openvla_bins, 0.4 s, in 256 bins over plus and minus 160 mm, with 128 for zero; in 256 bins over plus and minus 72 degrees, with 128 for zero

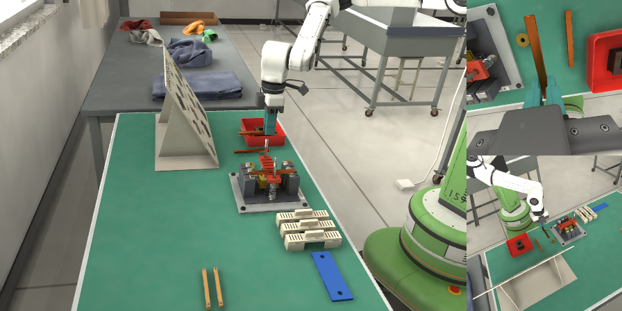R 108 -78 1216, -5 87 49, -15 -49 86, 11. Base. Camera 639, 4 -87 -49

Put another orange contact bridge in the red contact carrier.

139 131 63 128 128 128 1 128 128 128
